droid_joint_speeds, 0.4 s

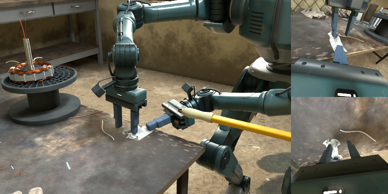R joints 87 47 -99 87 86 -80 42, 510 -278 33, 0 -4 -100, -2 -100 4, 47. L joints 53 -14 -107 74 -27 -70 101, 439 -244 13, 88 -44 -19, -44 -90 -1, 0. Torso joints 124. Camera 1075 221 432, -74 -56 -38, -60 80 -2

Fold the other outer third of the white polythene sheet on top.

[-0.03, -0.05, 0.00, -0.09, 0.00, 0.02, -0.02, 0.57, 0.00, 0.00, 0.00, 0.00, 0.00, 0.00, 0.00, 1.00, 0.000]
